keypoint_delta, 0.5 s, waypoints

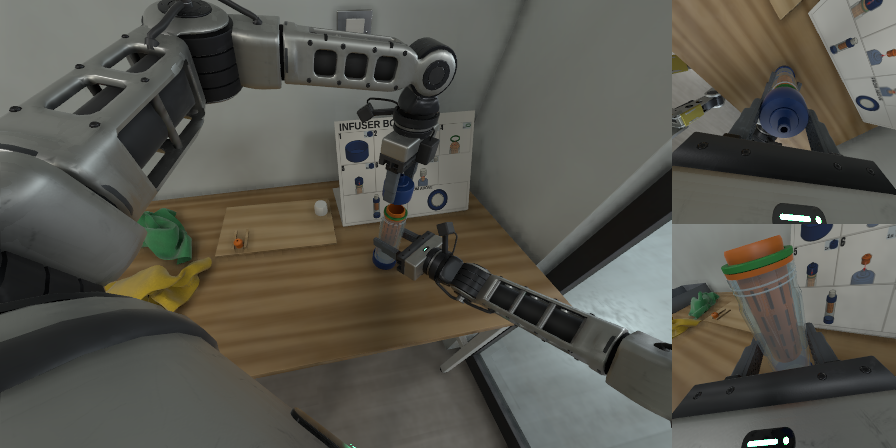R 127 460 392, -64 21 74, 76 0 65, 56. L 126 305 388, 0 100 0, 65 0 76, 59. Base. Head 30 47. Camera 1356, 0 73 69, 100 0 0

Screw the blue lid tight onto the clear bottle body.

R499499500509504507494504494 L506523499490501494509501505 B500500499
